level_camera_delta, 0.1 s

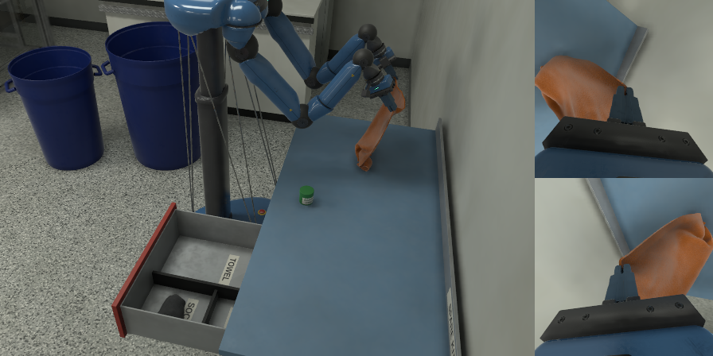R 495 939 1609, 59 79 -14, -70 59 39, 3. L 550 939 1849, 59 79 -14, 80 -59 6, 3. Base. Camera 1458, 1 63 78, 100 -2 0

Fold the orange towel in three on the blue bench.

R522455493496499488499 L524456496499502488502 B500500500
